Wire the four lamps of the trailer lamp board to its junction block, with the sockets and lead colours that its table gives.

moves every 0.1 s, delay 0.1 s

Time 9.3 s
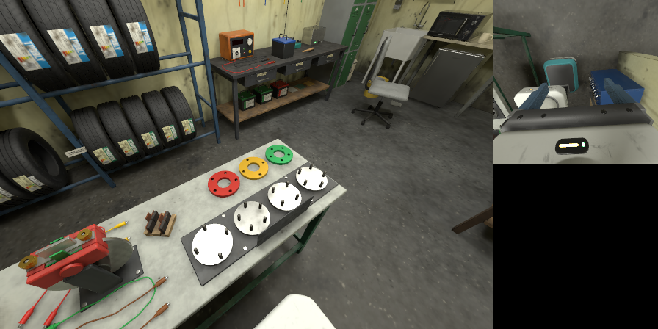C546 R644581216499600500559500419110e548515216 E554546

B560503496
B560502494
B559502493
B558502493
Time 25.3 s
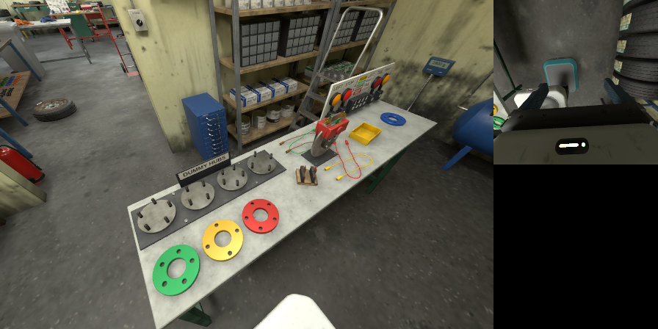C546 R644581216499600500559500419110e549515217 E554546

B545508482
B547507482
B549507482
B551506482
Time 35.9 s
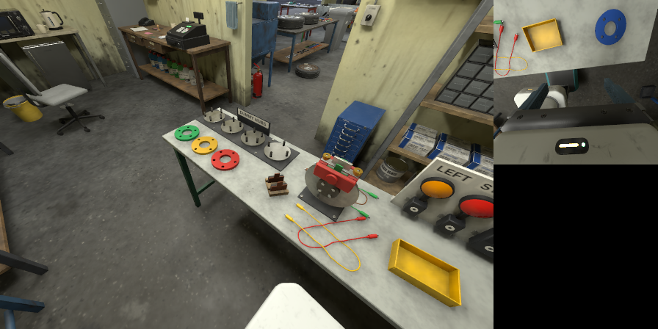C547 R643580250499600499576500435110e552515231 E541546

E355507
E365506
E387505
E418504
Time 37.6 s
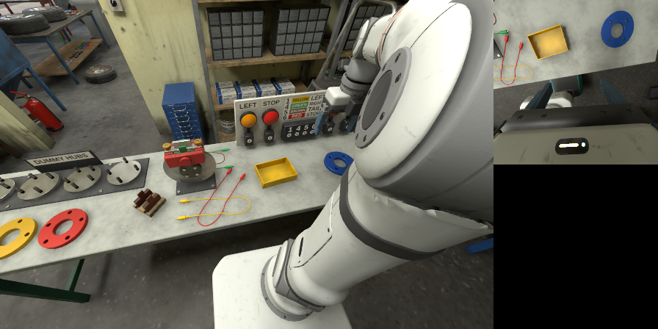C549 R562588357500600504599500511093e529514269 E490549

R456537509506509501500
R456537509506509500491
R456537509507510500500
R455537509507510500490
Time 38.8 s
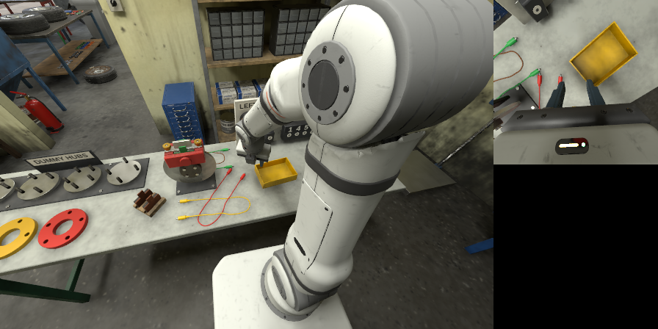C549 R506636368511595530595499469042e524515285 E490549

R472531507504506499500
R481526504503504500500
R491518501
R497510500
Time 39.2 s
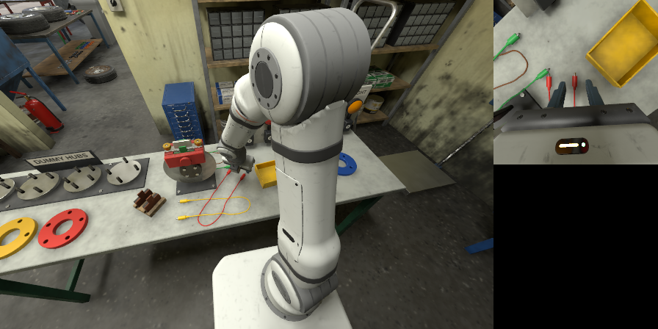C549 R495649370515593534592499462039e514519299 E490549

R500504500
hold
hold
hold
R500504501
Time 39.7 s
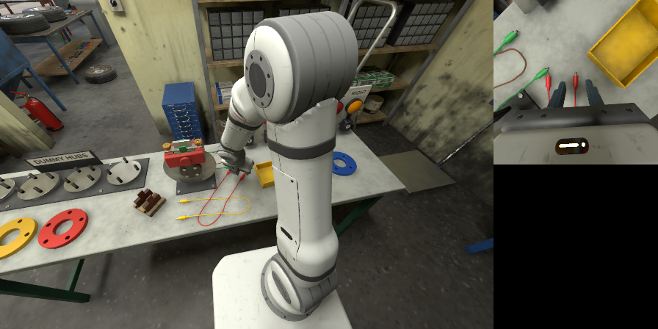C549 R495651370514593534592500462039e512520302 E490549

R500510502
R500516504
R500520504
R501520502
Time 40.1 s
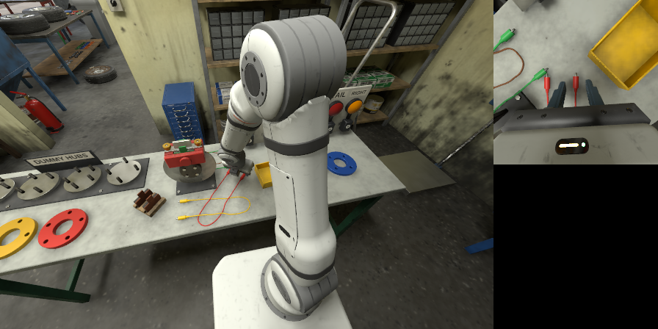C549 R495655371514593534592500462039e511522305 E490549

R500516501
R500510500
R500506500
hold
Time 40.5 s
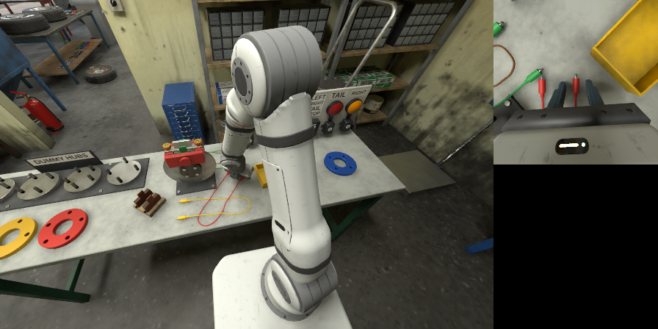C549 R495662372514593534592500462039e508525311 E490549

hold
hold
R500500500500500500462
hold
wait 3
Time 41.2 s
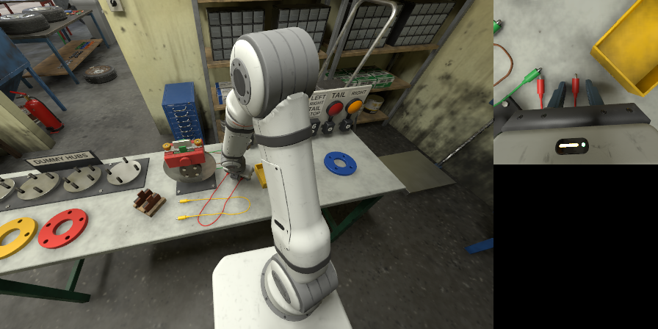C549 R495663372514593534592500462039e507526312 E490549

hold
hold
hold
hold
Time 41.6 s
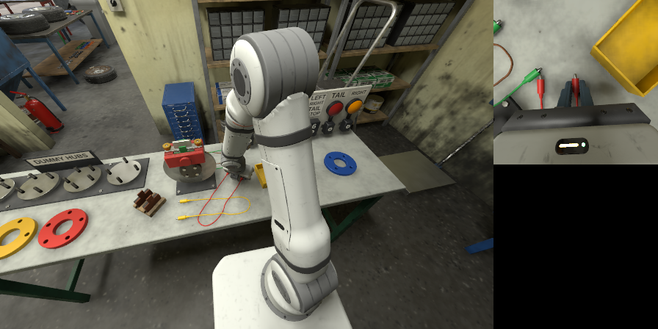C549 R495663372514593534592500462014e507526312 E490549

hold
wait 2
R500496500
R500491499
R501483495
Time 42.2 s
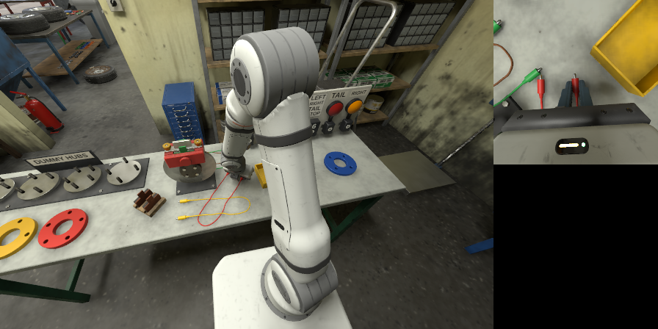C549 R495662372514593534592500462013e508525312 E490549

R502476490
R504468483
R506463478
R510460480500499500500
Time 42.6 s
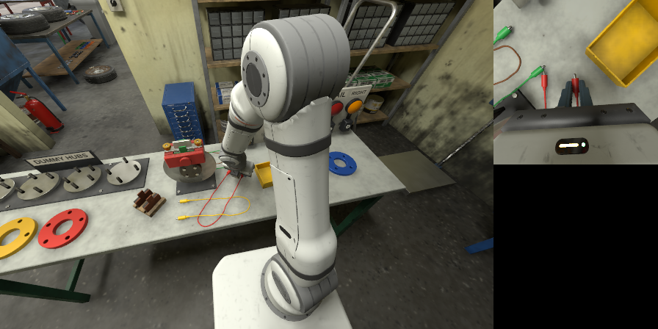C549 R496652368514593534592500462013e513520301 E490549

R513459488500498500500
R518460504500497499500
R522460519500495499500
R526460529500494500500
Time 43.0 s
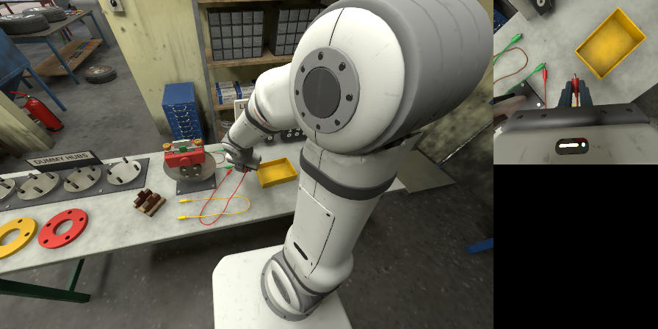C549 R501634364513593535594500465013e523515283 E490549

R529459533500493500500
R531459531500493499500
R533459529500493499500
R535458526500493499500
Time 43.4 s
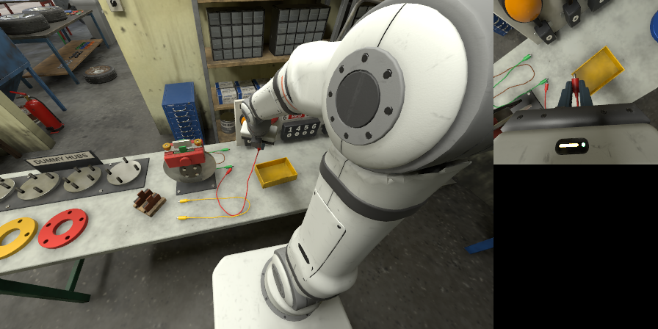C549 R514617376509593536596500474013e528514278 E490549

R536458524501493499500
R538463524501493499500
R541468524500493499500
R546477525500493499500
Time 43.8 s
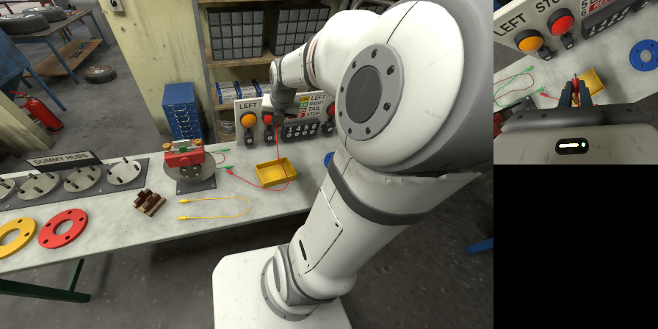C549 R529599387506593537599500484013e529514277 E490549

R549486525500493500500
R550496523500493500500
R548507521501493499500
R544520516501493499500
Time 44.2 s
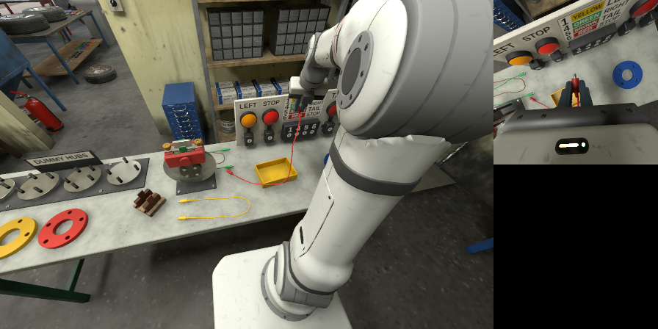C549 R550593398501593537600501494013e533515287 E490549

R540531511500493499500
R537541508500493499500
R534548505500493499500
R533550504501493500500
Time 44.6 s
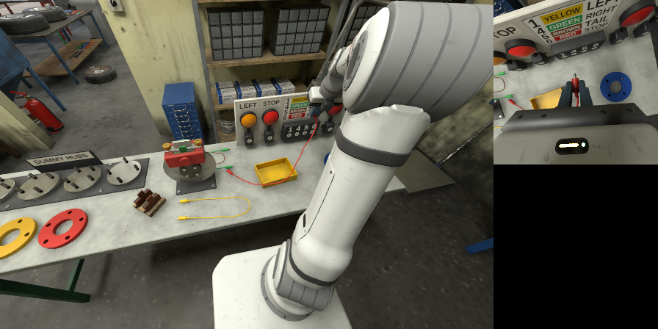C549 R568606403498593537600500505013e540518298 E490549

R533550504501493500500
R532549505500494499500
R528548507500494499500
R520544513500495500500
